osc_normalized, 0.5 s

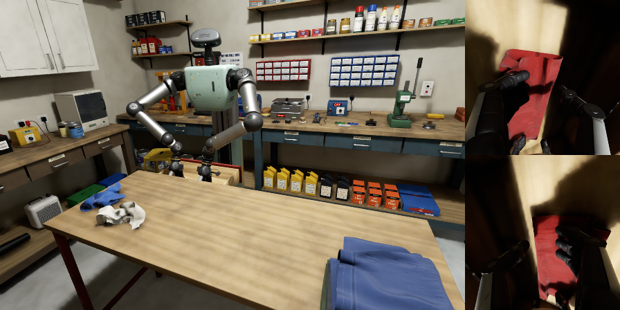R 407 -127 741, 40 7 -92, -92 3 -39, 43, tips 0 -31 145, 23 30 147, 0 30 147, -23 30 147. L 411 76 745, 41 -8 -91, 91 4 40, 43, tips 0 31 145, 23 -29 146, 0 -30 147, -23 -30 147. Base. Camera 1465 802 1463, -84 -40 -37, -41 91 -5

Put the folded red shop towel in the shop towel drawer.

[-0.026, 0.003, 0.000, -0.005, -0.054, -0.007, 0.31, 0.000, 0.014, 0.000, 0.000, -0.012, 0.001, 0.000, -0.010, 0.001, 0.000, -0.012, 0.001, -0.022, -0.006, 0.001, 0.024, -0.049, 0.000, 0.30, 0.000, -0.008, 0.002, 0.000, 0.012, 0.002, 0.000, 0.000, 0.000, 0.000, 0.011, 0.002, 0.000, 0.000, 0.000]
